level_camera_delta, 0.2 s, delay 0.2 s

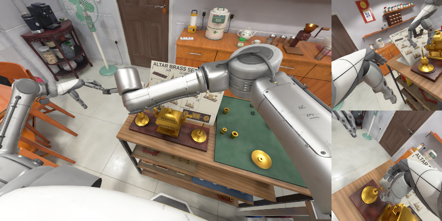R -137 471 437, 1 100 -2, -5 2 100, 46, tips 14 20 134, 25 82 136, 7 81 135, -11 44 71. L -371 476 473, 44 89 12, -55 38 -75, 104, tips 9 10 133, 25 -112 135, 6 -113 135, -11 -113 131. Base. Camera 653, 0 78 63, 100 0 0

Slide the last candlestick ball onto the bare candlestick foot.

R516476495500502501508t499497500i500503500m500504500r501500499 L500500500
